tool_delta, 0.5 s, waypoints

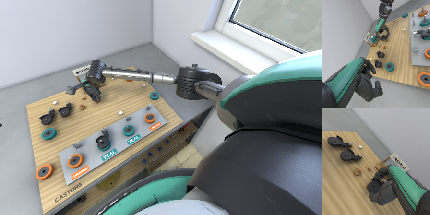R -307 494 411, -1 100 0, -80 -1 59, 42, tips 15 19 124, 24 76 126, 6 75 126, -10 40 62, -21 40 56. L -514 400 155, 1 100 -1, -26 0 -97, 12, tips 17 -28 107, 17 -66 108, 7 -44 74, -10 -40 66, -22 -39 59. Base. Camera 554, 4 81 58, 100 -5 0

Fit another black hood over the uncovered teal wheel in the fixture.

R511389455500500500485t501516497i499489498m500490497r500500496l500501496 L501500499500500500499t500501500i501500500m500500500r500500500l500500500 B500500500
